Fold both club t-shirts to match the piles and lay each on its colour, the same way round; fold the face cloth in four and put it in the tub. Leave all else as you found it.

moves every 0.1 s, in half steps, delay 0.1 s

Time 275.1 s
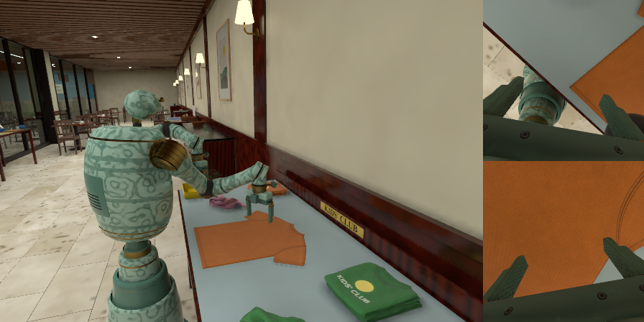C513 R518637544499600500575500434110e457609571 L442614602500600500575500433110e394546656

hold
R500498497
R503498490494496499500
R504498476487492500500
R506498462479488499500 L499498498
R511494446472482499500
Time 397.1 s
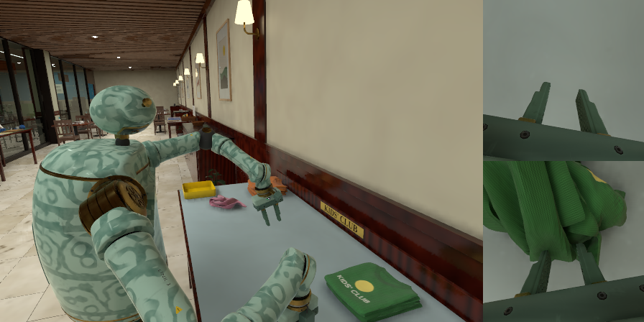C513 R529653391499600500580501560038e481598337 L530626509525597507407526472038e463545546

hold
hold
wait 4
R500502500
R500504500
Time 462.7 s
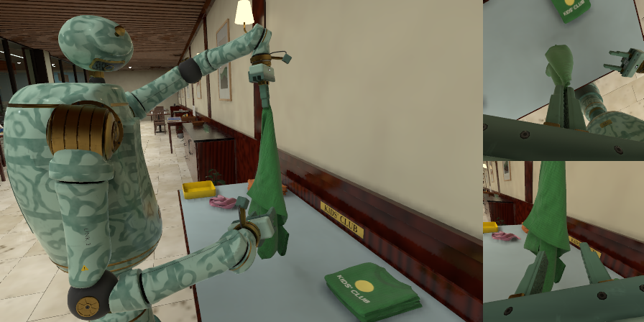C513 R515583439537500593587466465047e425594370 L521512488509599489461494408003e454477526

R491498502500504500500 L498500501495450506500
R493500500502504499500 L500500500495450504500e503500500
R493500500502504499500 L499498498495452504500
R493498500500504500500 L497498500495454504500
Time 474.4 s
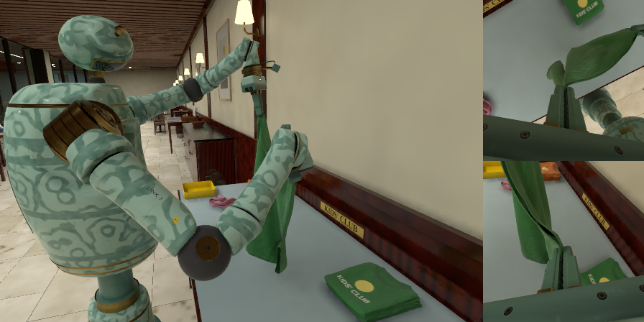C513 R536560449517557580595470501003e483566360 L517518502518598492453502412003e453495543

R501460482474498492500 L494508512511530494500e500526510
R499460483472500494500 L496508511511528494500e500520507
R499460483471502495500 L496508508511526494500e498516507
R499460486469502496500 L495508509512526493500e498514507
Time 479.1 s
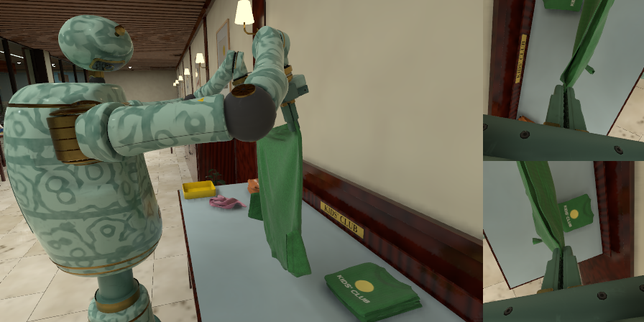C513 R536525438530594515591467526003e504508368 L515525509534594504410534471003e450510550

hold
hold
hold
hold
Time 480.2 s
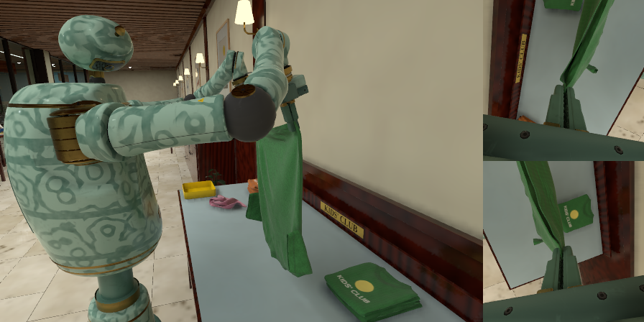C513 R536525439530594515591467526003e503508370 L515524510534594504410534472003e450510552

B499532501
B499539501
B499544501
B499549500
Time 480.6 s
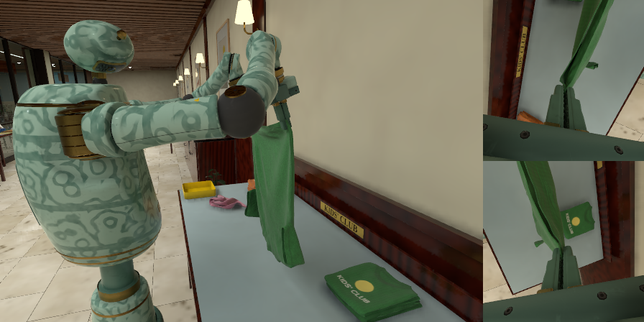C513 R532525451530594515590467526003e499508382 L510524523534594504410534471003e446510564

B499553500
B499556501
B499557501
B499557501
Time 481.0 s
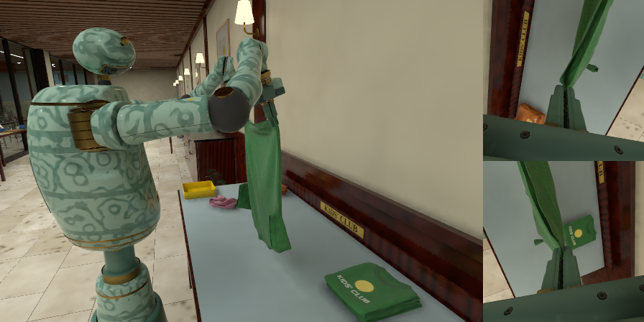C513 R525525472530594515590467527003e493508403 L504525544534594504410534471003e439510584

B499556501
B499552501
B499549501
B499545500
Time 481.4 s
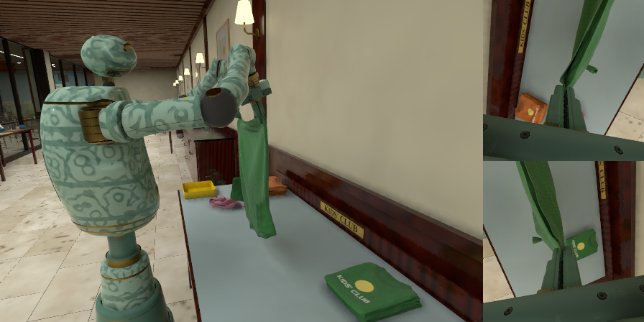C513 R518525496530594515590467527003e486508425 L496525567534594504411534471003e432510607

L499498498 B499540500
B499533501
B499526501
B500518500
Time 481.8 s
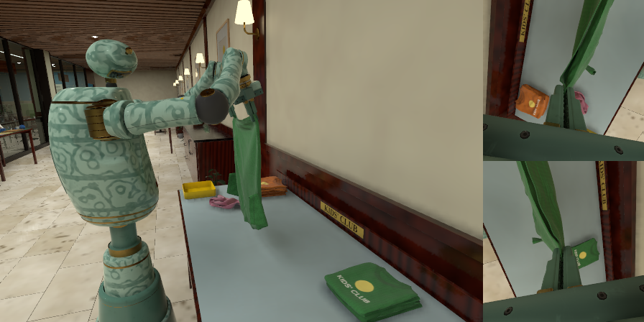C513 R513525513530594515590467527003e481508442 L491525584534594504411534471003e426510624

B500511500
hold
hold
hold
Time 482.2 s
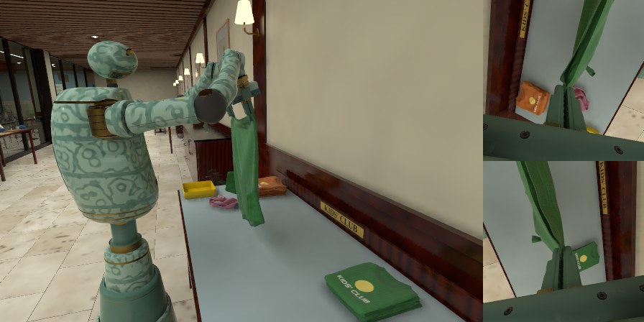C513 R511525518530594515590467527003e479508447 L489525589534594504411534471003e424510629

hold
hold
hold
hold
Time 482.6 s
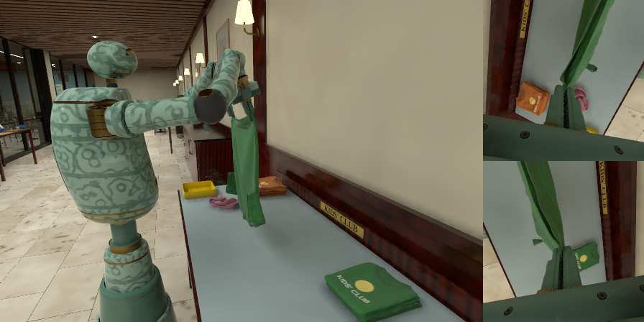C513 R511525517530594515590467527003e479508447 L489525588534594504411534471003e424510628

hold
hold
hold
hold
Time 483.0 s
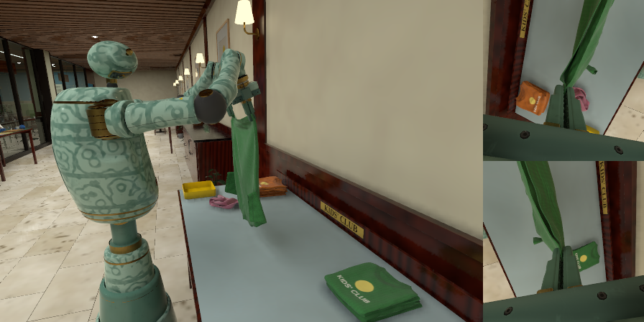C513 R511525517530594516590467527003e479508447 L489524588534594504411534471003e424510628

hold
hold
hold
hold
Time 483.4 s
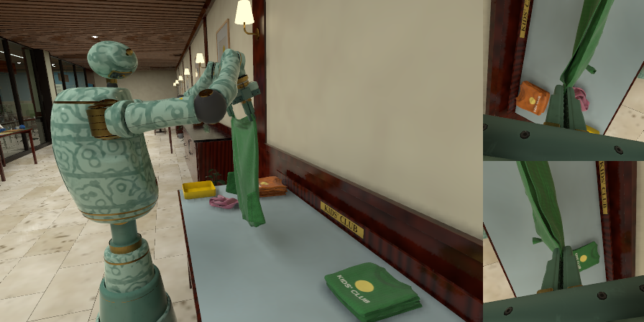C513 R511525517530594515590467527003e479508447 L489524588534594504411534471003e424510628

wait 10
R489500496498500501500 L490500497501500502500
R480502490 L482502493500500503500
R472502486498502504500 L475502491501502504500
R468502484496502505500 L470502490499502506500
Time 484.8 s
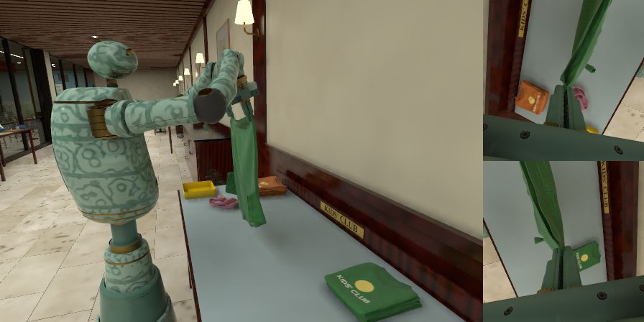C513 R509525516530594515590467527003e479507446 L488525588533594504410533471003e424510629

R465504484496502505500 L467504490500502507500
R462506484495502506500 L465504487500502507500
R458504482495502506500 L462506487500502507500
R454506480495502506500 L459506486499500508500
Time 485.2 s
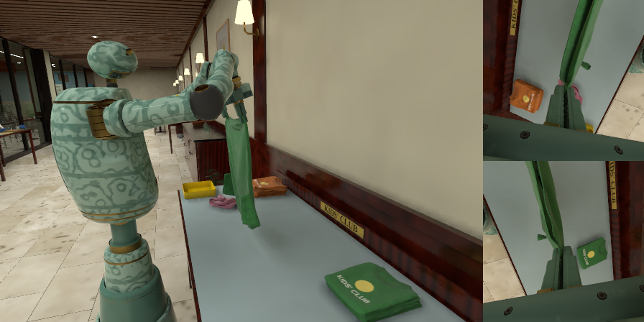C513 R502526513527596512592471526003e478504442 L481526586529596504408529472003e422507631

R451508479495502506500 L456508486500502510500
R450508478495502509500 L453506485500502510500
R449508479495502509500e492488483 L451508485500502510500
R446508479495502509500e493490485 L449510483500502510500e482476509
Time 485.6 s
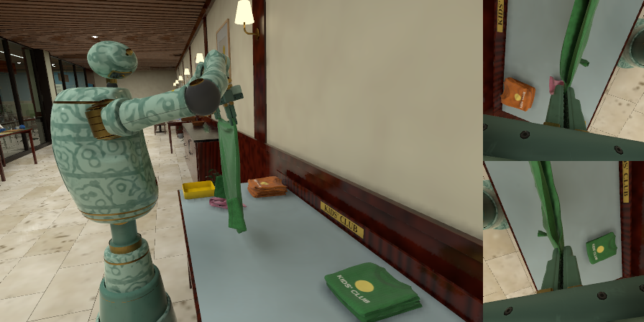C513 R493528509522597508594476526003e476501437 L472528583523597504407524473003e419504633

R444510480495502509500 L447510483500502510500e483476508
R443510478495502509500 L444508483500502510500e483484511
R441510480495500509500 L442510484499500511500
R441508480496500511500 L442508484497500512500
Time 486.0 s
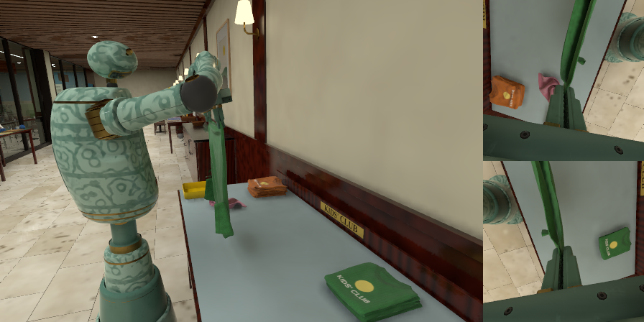C513 R481530504516599505595483525003e474499433 L461530579517598504405517475003e415500635

R441510480497500510500 L441508482496500511500
R441510480497500510500 L441508482497500510500
R444510480496500511500 L442510484497500510500
R448510482497500510500 L445512484497500510500
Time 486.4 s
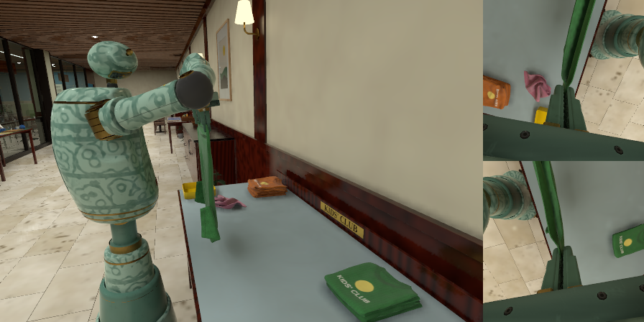C513 R469532500510599502596490525003e472497429 L449532576510600502404510474003e412498637

R452512484497500510500 L451512485497500510500
R455514487497500510500 L455512487497500510500
R460514488497500510500e500508497 L461514489499500508500e500506503
R465514491498500507500 L465516491499500506500e499512506
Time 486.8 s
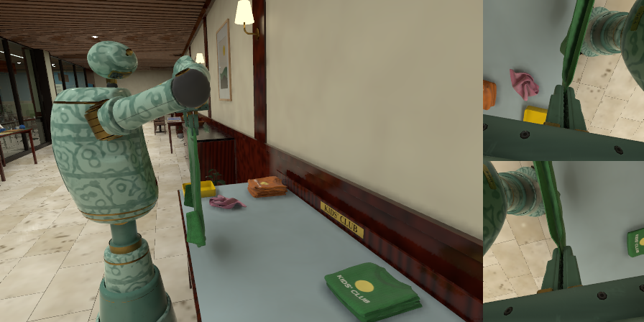C513 R458535497503600501597497525003e471496427 L438535573503600501403503474003e409497638

R471518492 L471518492498500504500
R475522494 L474520492
R478522494 L478522494
R484520495 L484520495
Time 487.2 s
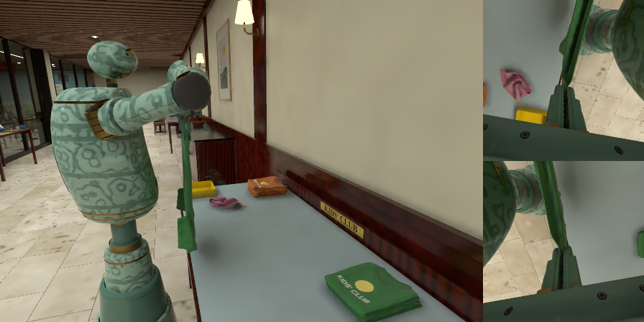C513 R452539495501600500597499525003e471498427 L432539571500600500403500474003e409499639

R490512497501500502500 L490512497
hold
hold
hold
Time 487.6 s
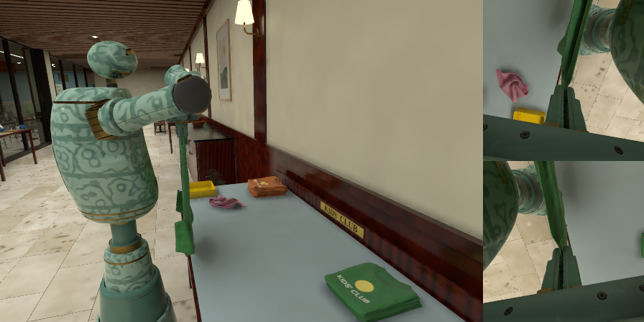C513 R450542494500600500597500525003e471499426 L430542571500600500403500474003e409501639

hold
hold
L500500500
hold
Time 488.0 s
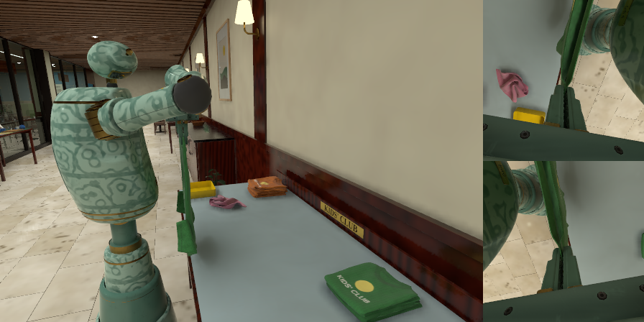C513 R450542494500600500597500525003e471499426 L430542571500600500403500474003e409501639

hold
hold
hold
hold
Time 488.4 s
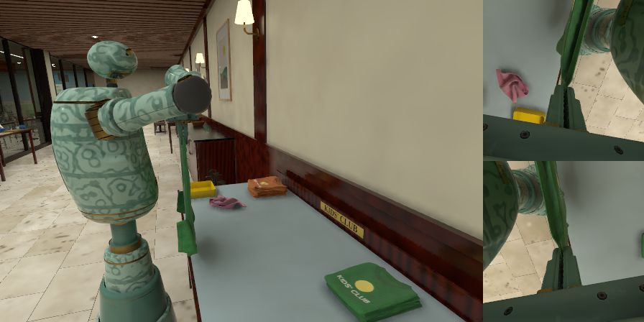C513 R450542495500600500597500525003e471499427 L430542571500600500403500474003e409501639

hold
hold
hold
hold
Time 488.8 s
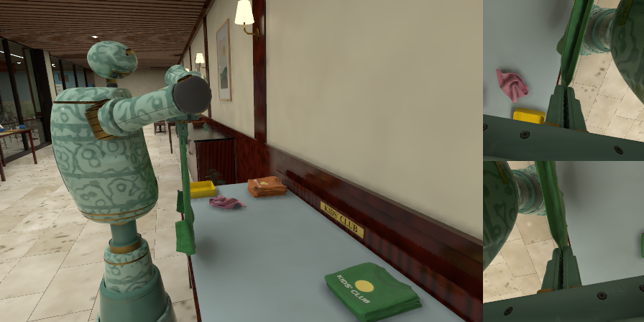C513 R450542495500600500597500525003e471499427 L430542571500600500403500474003e409501639

hold
R507510500 L508510501
R517520502 L515520503
R522528503 L521528504501502502500
R526530505 L525530506
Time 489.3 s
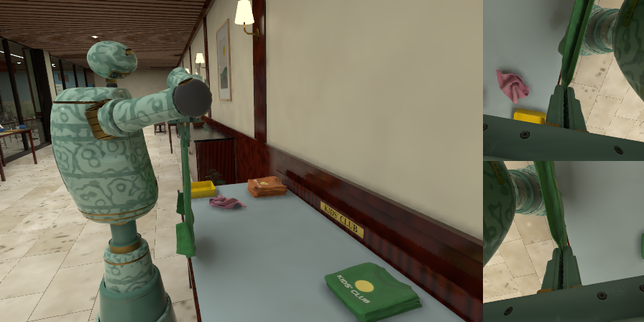C513 R452544495500600500597500525003e472502426 L432545571500600500403500474003e410503639

R528532506 L529532508
R532534508 L530534510
R537536509499498498500 L536538510502500499500
R540538509 L540540512
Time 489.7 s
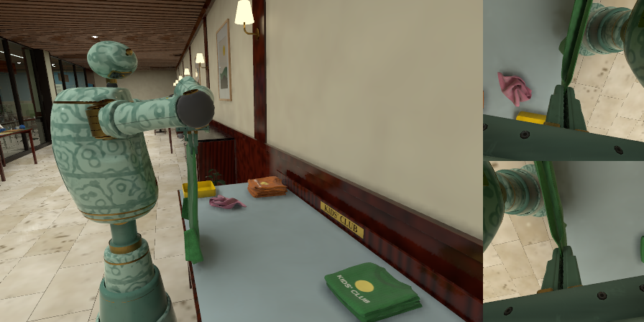C513 R458552496500600500597500526003e473508426 L438552573499600500403499475003e412509639

R544540511500500500500e505544506 L545540513e509546495
R548540513e505546509 L548540513
R551542514 L551542514
R554544514 L553544517
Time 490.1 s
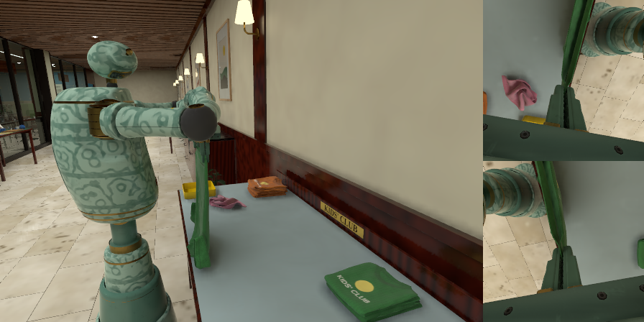C513 R468560499499600500597501526003e474517428 L448561575499600500403499475003e414518638

R557544514 L555546516
R557546514500500497500 L556548517500500497500
R557548514501500494500 L556548517502500493500
R558550516503500490500 L556550517504500492500
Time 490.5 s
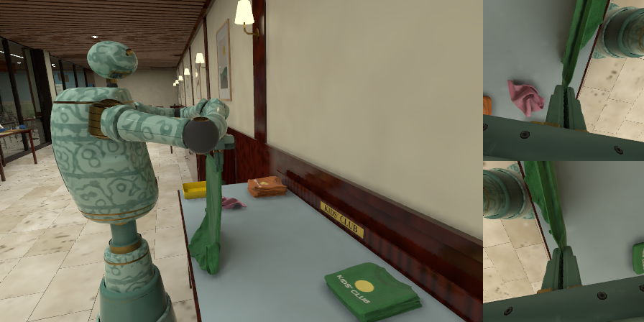C513 R480571502500600499597500526003e474525430 L460571579500600500403500475003e416527636

R558548516504500489500 L557550514503500490500
R557548514503500490500e495550516 L557550514503500490500e504554479
R557548514503500490500 L555550516504500489500
R557550514503500490500 L555548516504500489500
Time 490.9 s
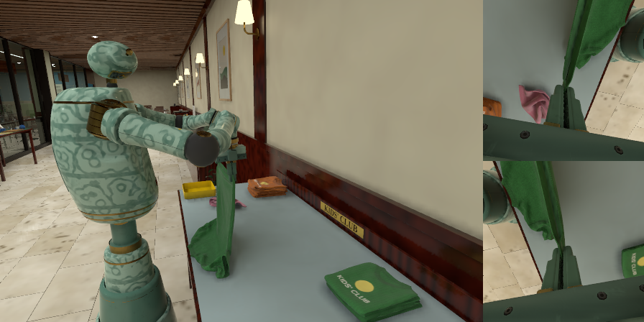C513 R492581505506600501596494526003e474535434 L472582582505600502403506475003e417536632

R555548516504500489500 L555546516501500489500
R554546514504500489500 L552546515501500489500
R551544514503500490500 L551546514503500490500
R548540513503500490500 L548544513503500490500
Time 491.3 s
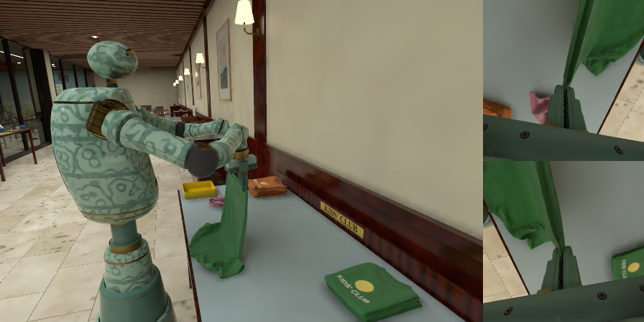C513 R504592508512599503596488526003e473543438 L483592585512599503404512475003e418545627

R545540513503500490500 L547540512503500490500
R544538511503500490500 L544536511503500490500
R541534511503500490500 L541534511503500490500
R539532511503500490500 L539532511503500490500
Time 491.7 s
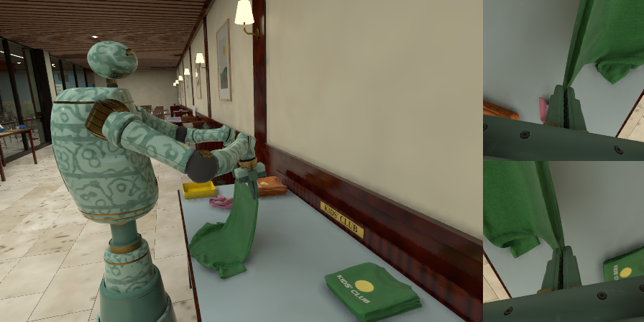C513 R513601511517598504595482526003e471549443 L493601587517598505405518475003e420550621

R536528510 L534528512
R531524511502500493500 L532524508502500493500
R527522509 L528522506502500493500
R522518506502500496500 L522518506501500494500
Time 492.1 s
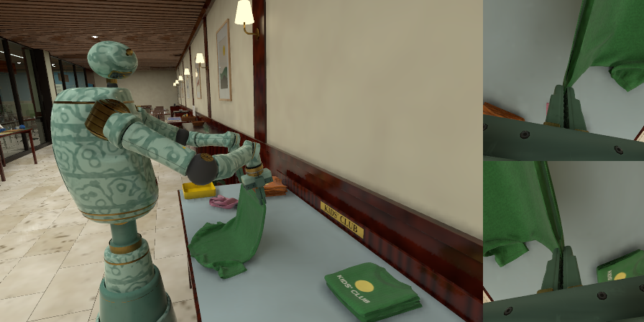C513 R520608513522598505594478526003e471552447 L500608589521598506406522475003e422553617

R514508502502500496500 L514510505
hold
R500498500
hold
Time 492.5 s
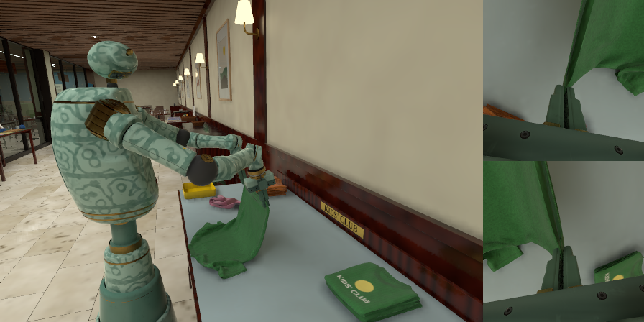C513 R523610513523597506594476525003e471553449 L503610590523597506406524475003e423554615

hold
hold
R500498500
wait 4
B501500500
B504500500
B510500500
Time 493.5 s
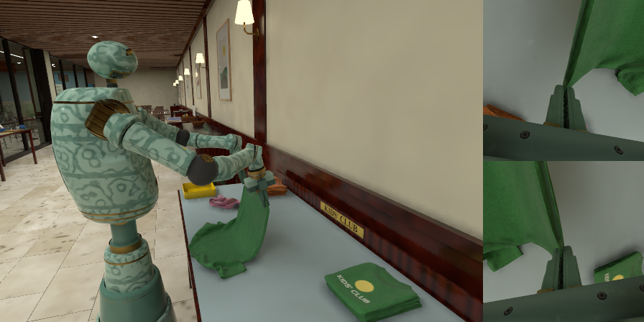C513 R523609513523597506594476525003e471553449 L503610590523597506406524475003e423554615

B515499500
B519499500
B521499500
B522500499
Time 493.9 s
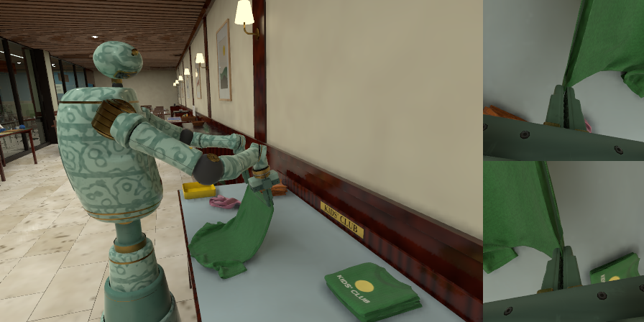C513 R528610515523597506594476525003e476553450 L508610591523597506406524475003e429554617

B521500499
B518500500
B513499500
B508499500
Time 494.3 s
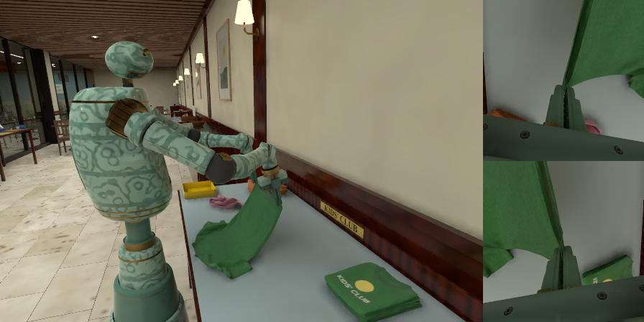C513 R537610517523597506594476525003e484553453 L517610594523597506406524475003e437554619

hold
hold
hold
hold
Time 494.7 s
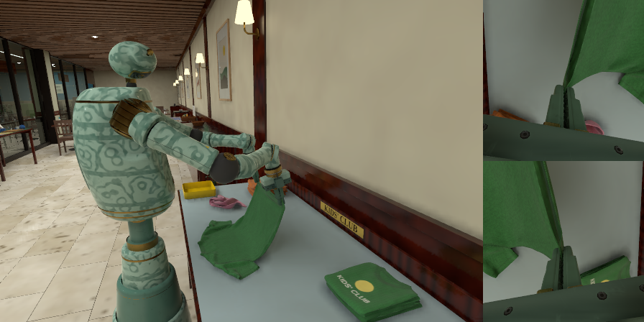C513 R539609517523597506594476525003e486553453 L518610594523597506406524475003e439554619

hold
hold
hold
hold
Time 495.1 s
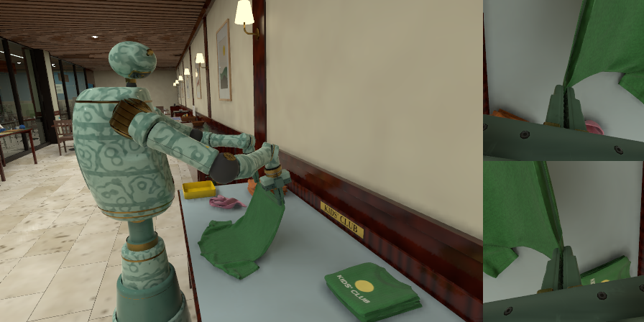C513 R539610517523597506594476525003e486553453 L518610594523597506406524475003e439554619

Re502504499 L500498500e501504502
R500498500e503508498 L500496500e502508506
Re506510495 Le503512508
R500496500e506512495 Le503514508
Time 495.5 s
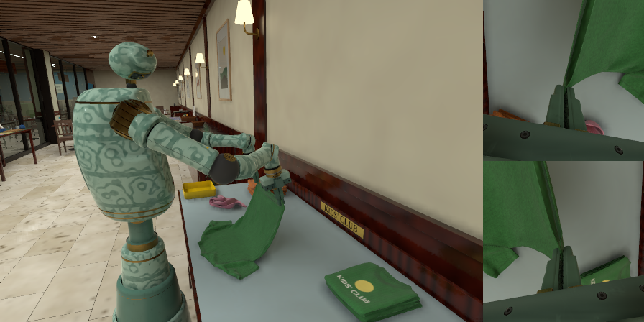C513 R538610517523597506594476525003e487554453 L518609594523597506406524475003e439555620

Re508516494 Le505516509
R499496498e508518494 Le506518511
Re511520494 Le506520511
Re511520494 Le507522512
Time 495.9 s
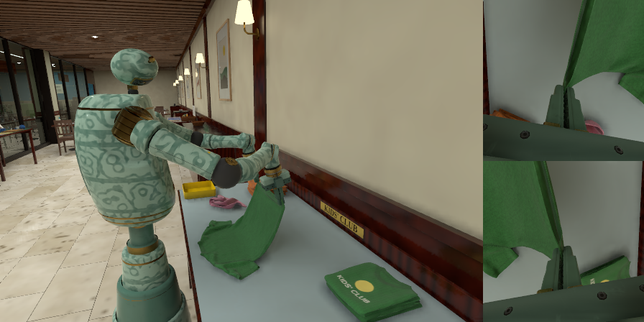C513 R539609517523597506594476525003e488557452 L518609594523597506406524475003e440558622

Re514522495 L499498498e509524511
Re514524495 Le510524513
Re514524495 Le510524513
Re515522496 Le510524513
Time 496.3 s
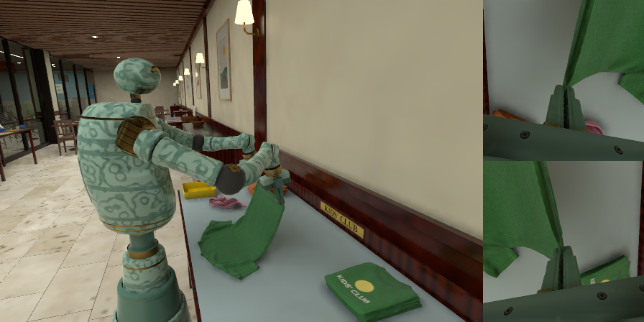C513 R539609517523597506594476525003e491562451 L518609594523597506406524476003e442563624

Re515520496 Le511522511
Re515520496 L500498500e511522511
Re515520496 Le511522511
Re515520496 Le511520511
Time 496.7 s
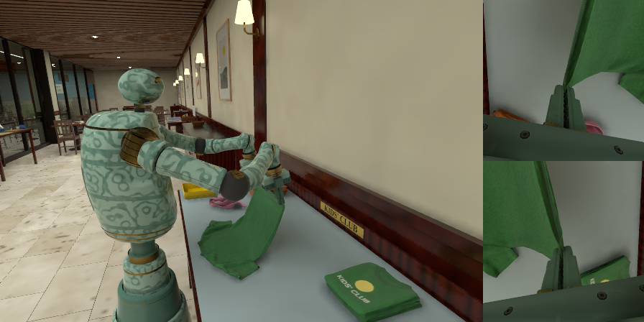C513 R539609517523597506594476525003e494567450 L518609594523597507406524476003e444568627

Re516520498 Le511518511
Re516518498 Le511518511
R497500500e516518498 Le513520510
Re516518498 Le513518510
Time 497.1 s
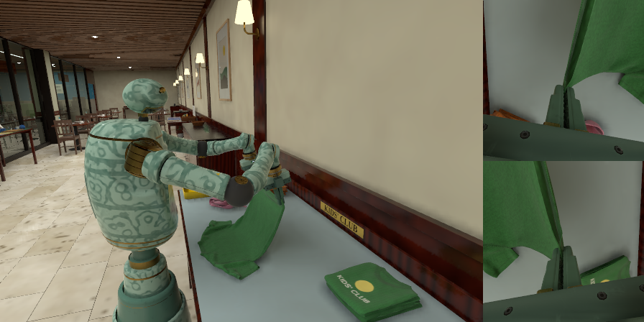C513 R539609517523597506594476525003e497571449 L518609594523597507406524476003e446572629

Re516516498 Le513516510
R500500500e512512499 L500500500e509512508
Re510508500 Le506508505
hold
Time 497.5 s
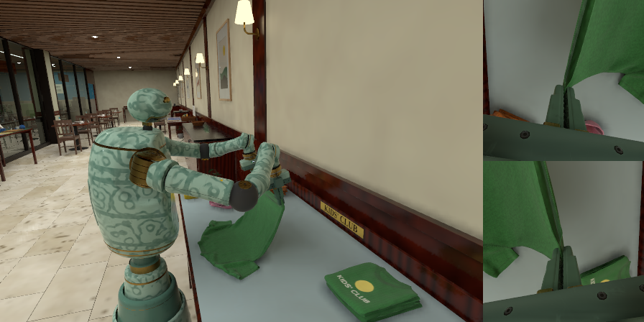C513 R539609517523597506594476525003e500574448 L518609594523597507406524476003e449576631

Re504506499 L497502500e502506503
hold
hold
L500498500
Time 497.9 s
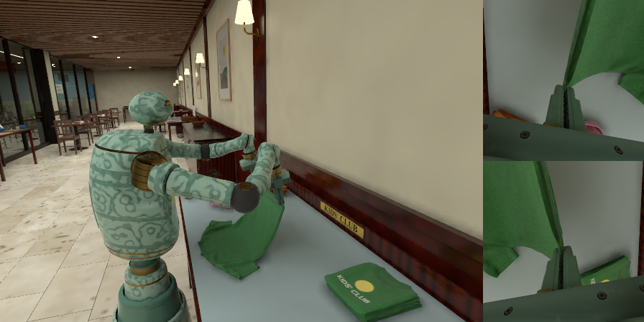C513 R538609517523597506594476525003e501575448 L518610594523597507406524476003e450577632

hold
hold
hold
hold
hold
